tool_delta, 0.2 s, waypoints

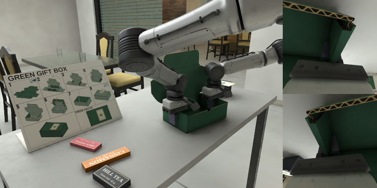R 329 420 988, 5 100 4, -84 7 -53, 10. L 130 429 861, 1 100 0, -84 1 -54, 9. Base. Camera 458, -1 33 94, 100 3 0

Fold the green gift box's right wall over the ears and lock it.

R501499504519501500496 L502502506499500501498 B500500500
